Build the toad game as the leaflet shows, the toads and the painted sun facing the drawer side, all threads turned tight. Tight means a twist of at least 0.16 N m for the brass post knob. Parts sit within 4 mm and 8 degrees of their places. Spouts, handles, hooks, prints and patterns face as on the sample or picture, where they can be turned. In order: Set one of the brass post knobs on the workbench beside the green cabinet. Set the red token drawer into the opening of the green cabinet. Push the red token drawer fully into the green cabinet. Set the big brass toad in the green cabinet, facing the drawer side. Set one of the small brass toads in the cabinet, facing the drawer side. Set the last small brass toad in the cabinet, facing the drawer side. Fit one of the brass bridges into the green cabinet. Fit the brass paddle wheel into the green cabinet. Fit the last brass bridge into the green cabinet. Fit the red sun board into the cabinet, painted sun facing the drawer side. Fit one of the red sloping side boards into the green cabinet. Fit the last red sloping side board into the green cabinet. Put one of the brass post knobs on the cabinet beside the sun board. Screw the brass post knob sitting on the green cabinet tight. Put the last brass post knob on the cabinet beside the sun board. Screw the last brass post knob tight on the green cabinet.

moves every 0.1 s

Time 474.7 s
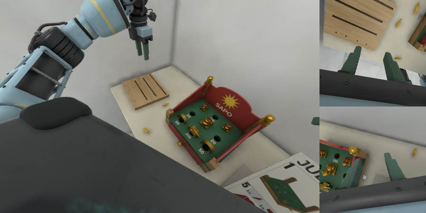C552 R611564282527584547587500450047e630522184 L479566379500600500563500422047e423538334

R506486482514492492500
R504491488509495496500
R502496495504497498500
R501499499
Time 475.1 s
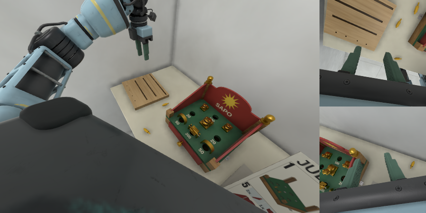C551 R613559275528571565592500460047e630530170 L479566379500600500563500422047e423538334

hold
hold
hold
hold
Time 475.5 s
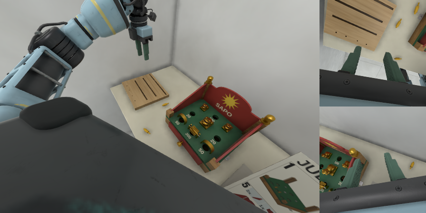C552 R613559275528571565592500460047e630531170 L479566379500600500563500422047e423538334

hold
hold
hold
hold
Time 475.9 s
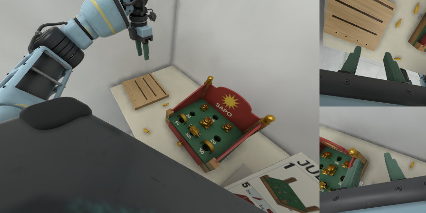C552 R613559275528571565592500460047e630530170 L479566379500600500563500422047e423538334

done
